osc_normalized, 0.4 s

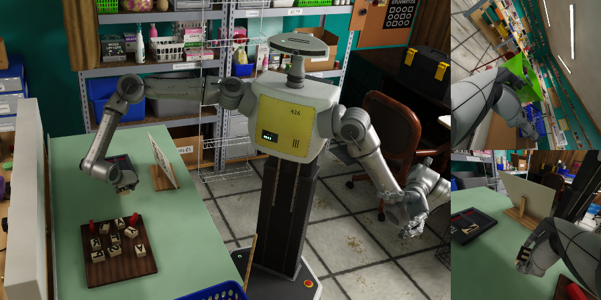R 371 -574 77, -17 -37 -91, -89 45 -2, 23, tips 14 23 134, 16 76 135, 7 47 70, -11 45 62. L 485 438 467, 74 -67 12, -67 -70 24, 104, tips 9 10 133, 25 -112 135, 6 -113 135, -11 -113 131. Base. Camera 1507 389 1199, -77 -35 -53, -44 90 6

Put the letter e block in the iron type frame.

[-0.508, -0.386, 0.126, 0.021, -0.234, -0.048, 0.85, 0.000, 0.005, -0.006, 0.000, 0.000, 0.000, 0.000, 0.006, -0.006, 0.000, 0.013, -0.004, -0.006, -0.002, 0.003, 0.000, 0.000, 0.000, -1.00, 0.000, 0.000, 0.000, 0.000, 0.000, 0.000, 0.000, 0.000, 0.000, 0.000, 0.000, 0.000, 0.000, 0.000, 0.000]
